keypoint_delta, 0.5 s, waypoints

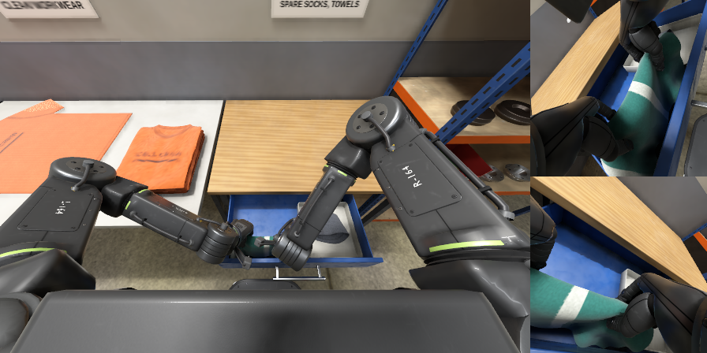R 70 595 159, -5 99 -15, 34 16 93, 5, tips 11 25 105, 19 43 106, 6 43 105, -8 36 47, -18 35 43. L -66 595 160, -7 99 -14, -46 -15 -87, 7, tips 16 -24 105, 21 -45 105, 1 -43 105, -8 -36 47, -18 -35 43. Base. Head 0 55. Camera 1404, 0 82 57, 100 0 0

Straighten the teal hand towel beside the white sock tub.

R494541576514507541509499532t504526490i498487494m498489494r500500500l500499501 L491541578520507537512499527t500475491i496512495m503509494r500500500l500500500 B500500500 E499500
